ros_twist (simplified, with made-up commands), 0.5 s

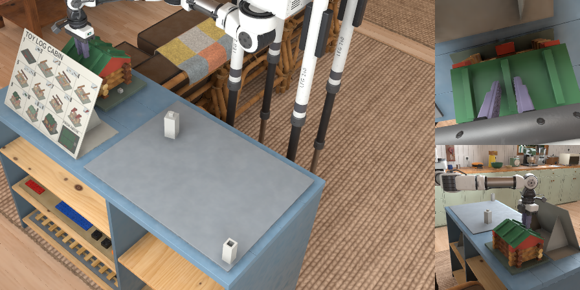R 555 -545 162, -1 2 -100, 0 -100 -2, 23. Base. Camera 1571 875 1360, -57 -43 -70, -64 77 5

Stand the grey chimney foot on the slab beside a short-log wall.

twist: {linear: {x: -0.005, y: 0.026, z: 0.091}, angular: {x: -0.02, y: 0.01, z: 0.02}}
gripper: {position: 0.054}
cmd_vel: {linear: {x: 0.000, y: 0.000}, angular: {z: 0.000}}
